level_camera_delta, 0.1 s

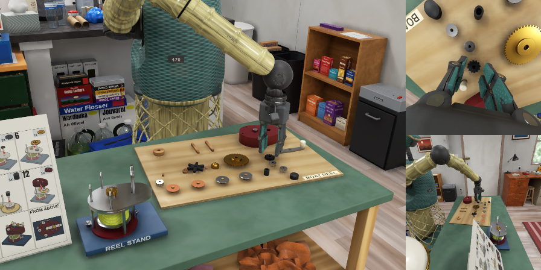R 222 579 1164, 0 100 0, -90 0 43, 37. Camera 631, 1 42 91, 100 -2 0

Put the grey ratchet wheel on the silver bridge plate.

R499503500
